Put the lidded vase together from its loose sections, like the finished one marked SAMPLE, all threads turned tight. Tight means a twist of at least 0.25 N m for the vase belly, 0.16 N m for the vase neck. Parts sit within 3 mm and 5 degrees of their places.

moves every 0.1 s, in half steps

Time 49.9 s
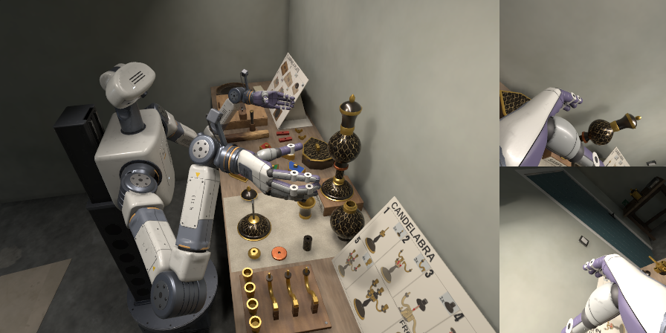C538 R525600374599498514514500401096t515488623i521606624m504606625r487607622l472604602e455663341 L525647539540485410409487462096t515512623i521394624m504394625r487393622l472396602e432718570

hold
R500498500 L500498500
R500492500e500492500 L500492500e500492500
R500482500e500482500 L500484500e500482500
R500474500e498472498 L500474500e498474500
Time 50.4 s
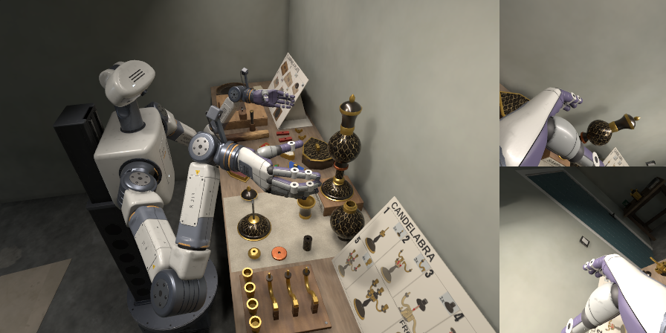C538 R525598374599498514514500401096t515488623i521606624m504606625r487607622l472604602e455661342 L525645539540485410409487462096t515512623i521394624m504394625r487393622l472396602e432716570

R498466500e498466498 L500466500e498466500
R500458500e500458500 L500458500e500458500
R500450500e505454503 L500450500e502452500
R500444500e507450505 L500444500e504448501
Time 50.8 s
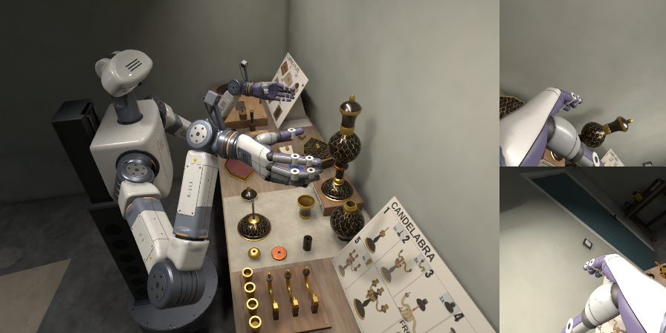C538 R525589374599498514514500401096t515488623i521606624m504606625r487607622l472604602e455653342 L525636539540485410409487462096t515512623i521394624m504394625r487393622l472396602e432708570

R500444500e507448505 L500442500e505448503
R500450500e502452502 L500450500e502452502
R500452500e502454502 L500454500e502454502
R500456500e500456500 L500456500e500456500
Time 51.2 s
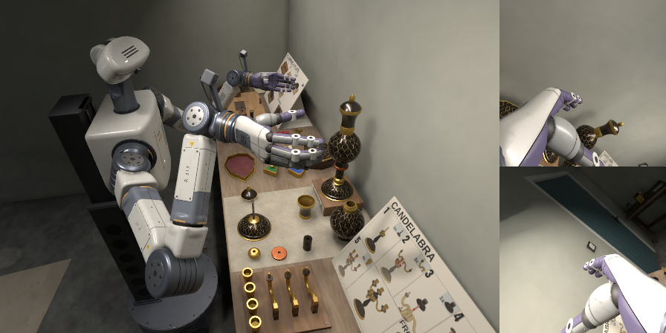C538 R525578374599498514514500401096t515488623i521606624m504606625r487607622l472604602e456644342 L525625539540485410409487462096t515512623i521394624m504394625r487393622l472396602e433698571

R500456500e500456500 L500456500e500456500
R500460500e498458498 L500458500e498458498
R500454500e500456500 L500456500e500456500
R500456500e500456500 L500456500e500456500
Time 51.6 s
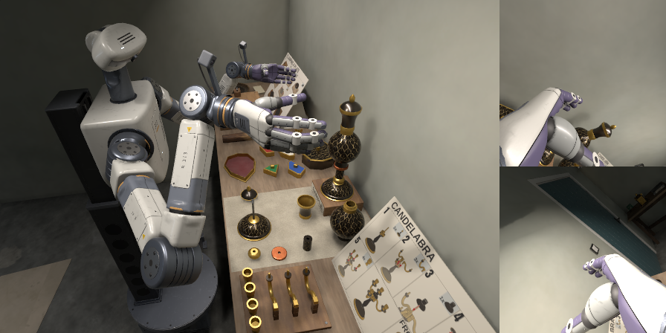C538 R525570374599498514514500401096t515488623i521606624m504606625r487607622l472604602e456635342 L525617539540485410409487462096t515512623i521394624m504394625r487393622l472396602e433689571

R500456500e500456500 L500456500e500456500
R500456500e500456500 L500456500e500456500
R500456500e500456500 L500456500e500456500
R500456500e500456500 L500456500e500456500
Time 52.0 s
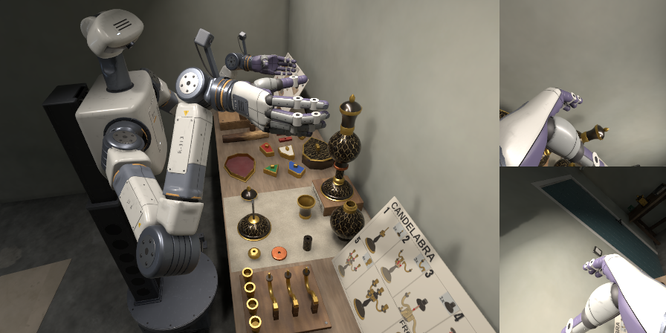C538 R525562374599498514514500401096t515488623i521606624m504606625r487607622l472604602e456626342 L525609539540485410409487462096t515512623i521394624m504394625r487393622l472396602e433681571

R500458500e498458498 L500458500e498456498
R500454500e498454498 L500454500e498454498
R500452500e498452500 L500452500e500452500
R500454500e498454498 L498454500e500454500
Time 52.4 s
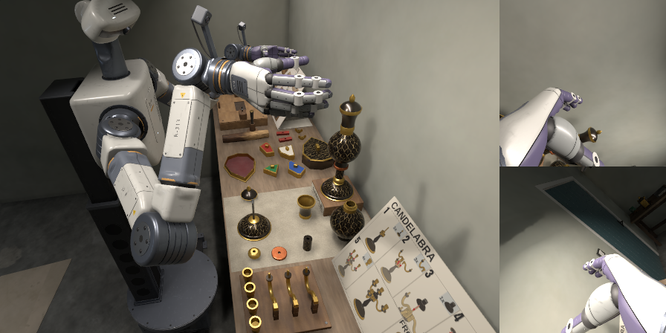C538 R525553374599498514514500401096t515488623i521606624m504606625r487607622l472604602e456617342 L525600539540485410409487462096t515512623i521394624m504394625r487393622l472396602e433671571

R500456500e500454500 L500456500e500456500
R500454500e500456500 L500454500e500454500
R500454500e500454500 L500454500e500454500
R500454500e500454500 L500454500e500454500
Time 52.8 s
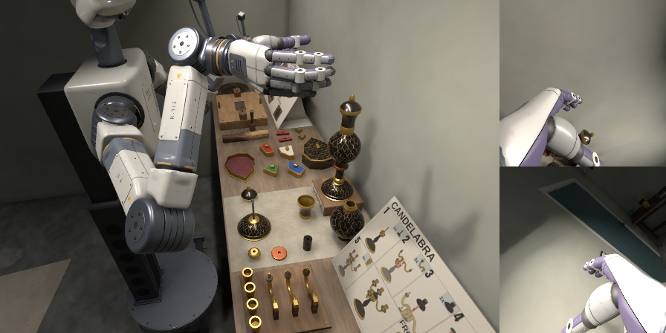C538 R525544374599498514514500401096t515488623i521606624m504606625r487607622l472604602e456608342 L525591539540485410409487462096t515512623i521394624m504394625r487393622l472396602e433662571

R500454500e500454500 L500454500e500454500
R500454500e500454500 L500454500e500454500
R500456500e500454500 L500456500e500454500
R500456500e500456500 L500456500e500456500
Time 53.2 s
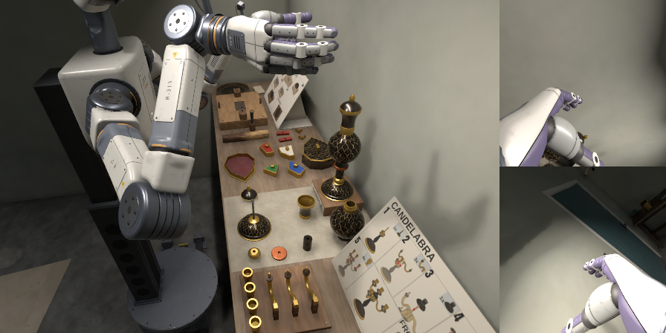C538 R525534374599498514514500401096t515488623i521606624m504606625r487607622l472604602e456599342 L525581539540485410409487462096t515512623i521394624m504394625r487393622l472396602e433653571

R500456500e498456500 L500456500e500456500
R500456500e498456498 L500456500e500456500
R500460500e495458497 L500460500e498458498
R500466500e491460496 L500466500e493462497
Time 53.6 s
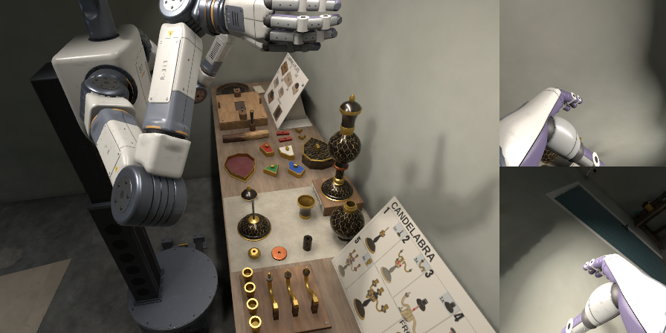C538 R525526374599498514514500401096t515488623i521606624m504606625r487607622l472604602e456590342 L525572539540485410409487462096t515512623i521394624m504394625r487393622l472396602e433645571

R500474500e491468496 L500476500e493470497
R500484500e493480497 L500484500e496482499
hold
hold
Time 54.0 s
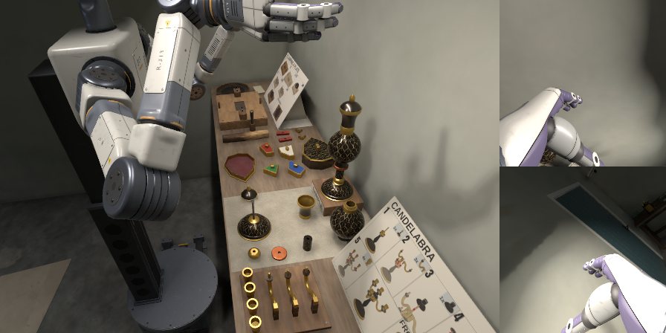C538 R525523374599498514514500401096t515488623i521606624m504606625r487607622l472604602e454586341 L525570539540485410409487462096t515512623i521394624m504394625r487393622l472396602e432640570

hold
B500499496
B500497485
B500494469
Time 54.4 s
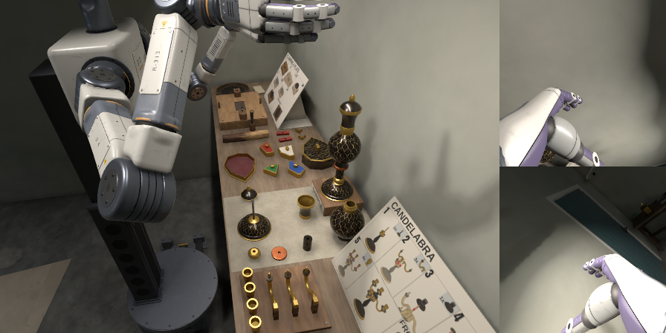C538 R523523371599498511511500401096t515488623i521606624m504606625r487607622l472604602e453586340 L527570535537485409407487464096t515512623i521394624m504394625r487393622l472396602e434641569

B500490454
B501488442
B501486434
B501485429
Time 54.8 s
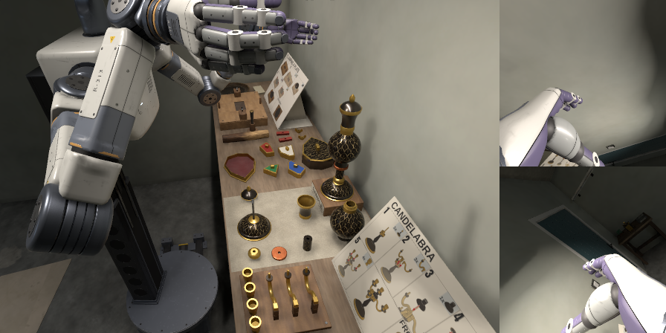C538 R504523342600498493493500400096t515488623i521606624m504606625r487607622l472604602e432586326 L538570503521485403403487481096t515512623i521394624m504394625r487393622l472396602e450641556

B503485429
B504487434
B503489443
B502492456
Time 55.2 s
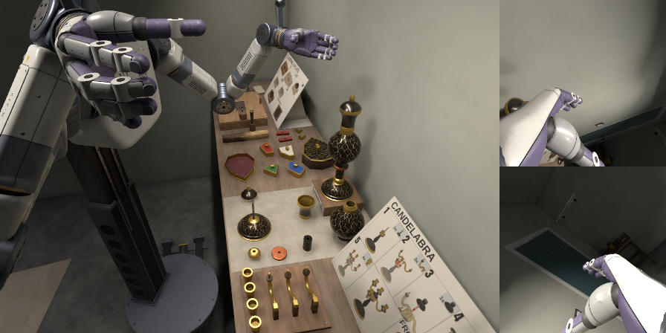C538 R481523317597498475475500403096t515488623i521606624m504606625r487607622l472604602e405586314 L543570469502485401401487500096t515512623i521394624m504394625r487393622l472396602e468641536

B502495471
B501498487
hold
hold
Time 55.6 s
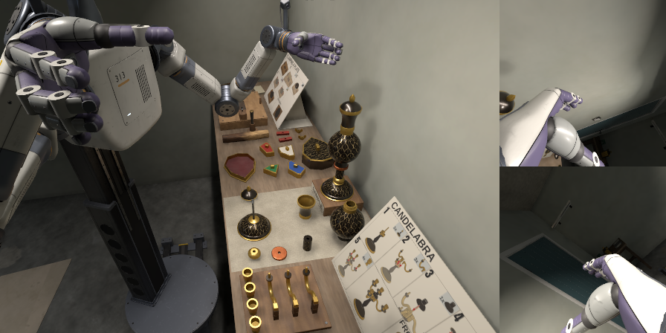C538 R476523313596498472472500404096t515488623i521606624m504606625r487607622l472604602e398586312 L544570463499485401401487503096t515512623i521394624m504394625r487393622l472396602e472641530

hold
hold
hold
hold
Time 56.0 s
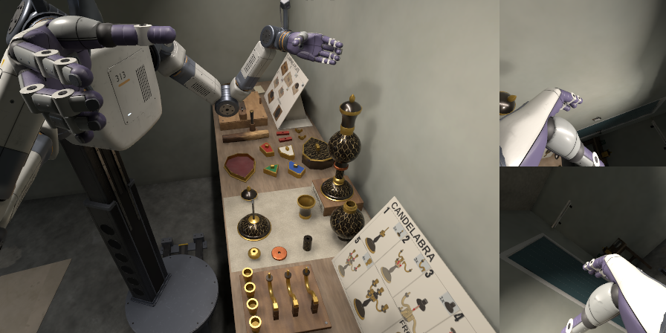C538 R476523313596498472472500404096t515488623i521606624m504606625r487607622l472604602e398586312 L544570463499485401401487503096t515512623i521394624m504394625r487393622l472396602e472641530

hold
hold
hold
hold
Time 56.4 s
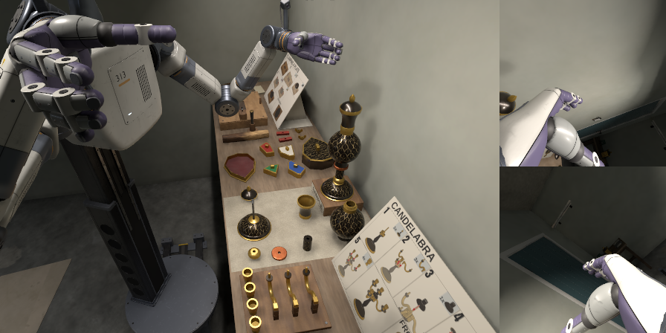C538 R476523313596498472472500404096t515488623i521606624m504606625r487607622l472604602e398586312 L544570463499485401401487503096t515512623i521394624m504394625r487393622l472396602e472641530

hold
Lr500501500
Li501500500m501500500r500518501l500505503
Li502500500r501547490l503533506
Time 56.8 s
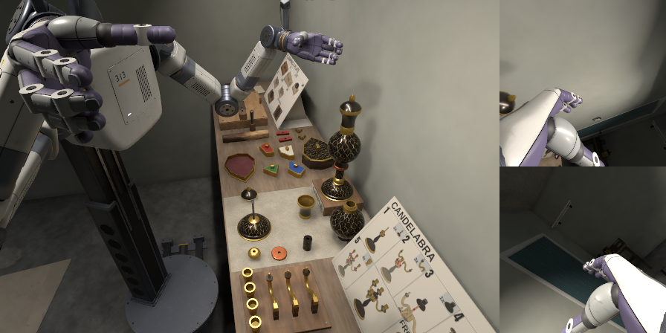C538 R476523313596498472472500404096t515488623i521606624m504606625r487607622l472604602e398586312 L544570463499485401401487503096t515512623i522395624m504394625r488405623l472399604e472640530

Li502500500m502500500r502562461l507560489
Lr502543450l507557460
Lr501517458l502529455
Ll500504471
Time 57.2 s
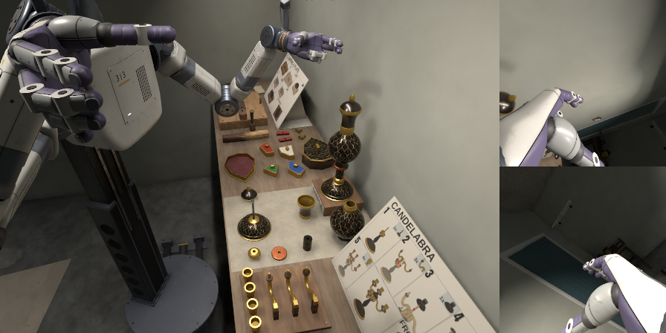C538 R476523313596498472472500404096t515488623i521606624m504606625r487607622l472604602e398586312 L544570463499485401401487503096t515512623i523394624m506394625r489459570l478462566e472640530

Lr501501493l500498489
L500502498t500496501i500506501m500505500l501500496
L495516485504500499500t500488501i500515501m500512500
L487534466508500498500t500488501i501514501m500512500
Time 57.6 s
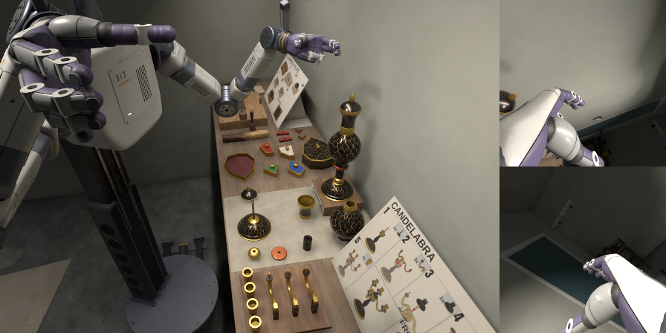C538 R476523313596498472472500404096t515488623i521606624m504606625r487607622l472604602e398586312 L543572461499486401401487503085t515504624i523406626m506402625r490460566l479461560e472641530

L476556439512500498500t500487500i501511500m500512500
L468576419518502499500t500495500i500504500m500505500
L462588408522502498500t500494500i500503500m500505500
L461592406526502497500t500495500m500502500
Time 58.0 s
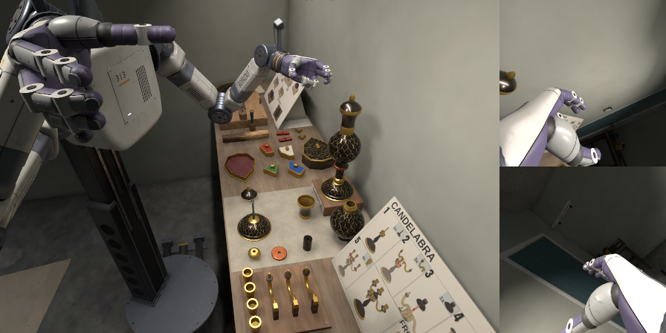C538 R476523313596498471471500404096t515488623i521606624m504606625r487607622l472604602e398586312 L537587445498499400401488502068t515495624i524413626m506411625r491460566l479461560e467646526

L459594406527502495500t500486500i500506500m500506500r500499498l500499498
L462594408529502494500t500496500i500501500m500502500r500500499l500500499
L460594408532500496500t500503500i500499500
L460594408534500495500r500500501l500500501
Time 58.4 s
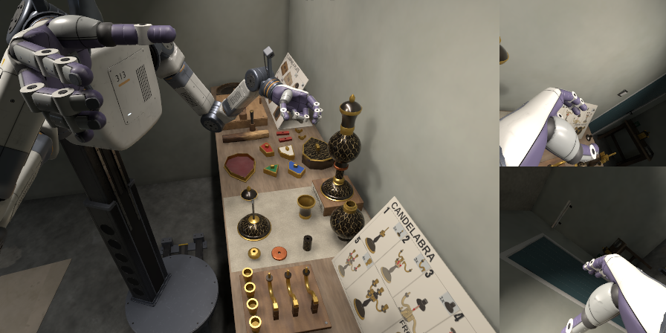C538 R476523313596498471471500404096t515488623i521606624m504606625r487607622l472604602e398586312 L529607427498519402400491501062t515490624i524414626m506414625r491460565l479461559e461651519

L460594408534502495500
L460598408534502495500e488510462
L460598412536502495500e499504472
L459600414536502495500e515494481
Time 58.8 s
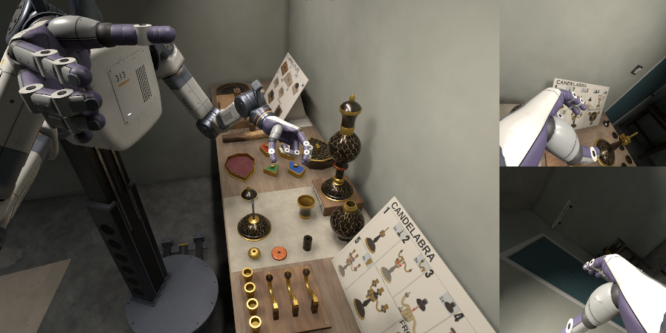C538 R476523313596498471471500404096t515488623i521606624m504606625r487607622l472604602e398586312 L521627409497542409400495501065t515493624i524413626m506413625r491460566l478461560e458654511

L457602417536502495500e527488482
L456606419536502495500e535482479
L456608423536502495500e528486468
L458610429536502495500e507496452
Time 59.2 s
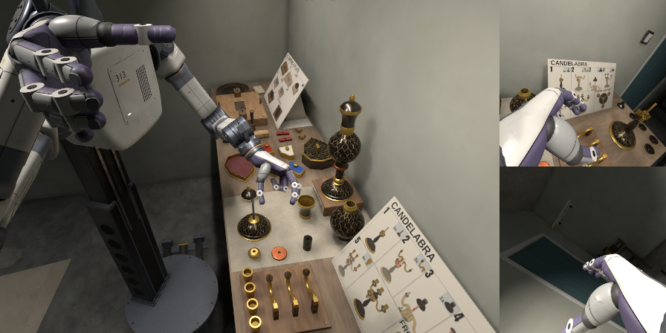C538 R476523313596498471471500404096t515488623i521606624m504606625r487607622l472604602e398586312 L512649394498563422400498501065t515493624i524413626m506413625r491460566l478461560e463651507

L454614440536502495500e485506446
L452618450534502495500e474512448
L451622481532500496500e470514471
L456618513531500494500e469516498
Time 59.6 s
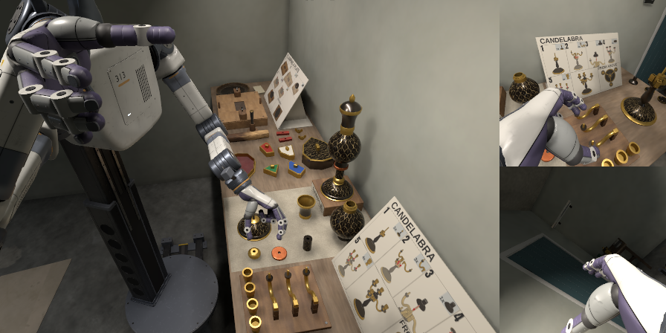C538 R476523313596498471471500404096t515488623i521606624m504606625r487607622l472604602e398586312 L503673387500579438400501502065t515493624i524413626m506413625r491460566l478461560e459653497

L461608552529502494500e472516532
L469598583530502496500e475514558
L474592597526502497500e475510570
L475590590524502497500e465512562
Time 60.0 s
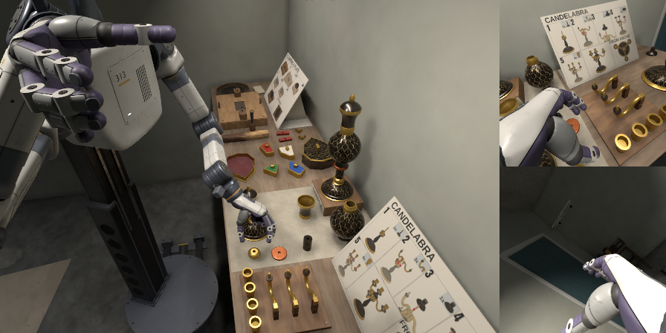C538 R476523313596498472472500404096t515488623i521606624m504606625r487607622l472604602e398586312 L497693403502589454400504503065t515493624i524413626m506413625r491460566l478461560e454656507

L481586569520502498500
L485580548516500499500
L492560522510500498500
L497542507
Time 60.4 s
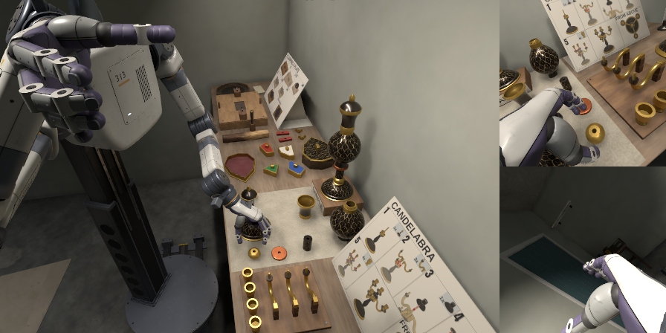C538 R476523313596498472472500404096t515488623i521606624m504606625r487607622l472604602e398586312 L494708412503593463400505505065t515493624i524413626m506413625r491460566l478461560e448657513

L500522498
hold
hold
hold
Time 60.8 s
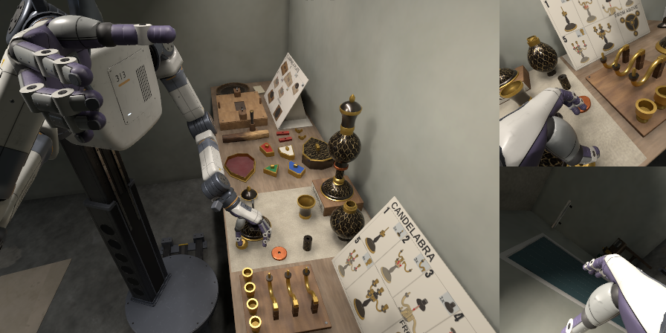C538 R476523313596498472472500404096t515488623i521606624m504606625r487607622l472604602e398586312 L494710412503593463400505505065t515493624i524413626m506413625r491460566l478461560e448658512

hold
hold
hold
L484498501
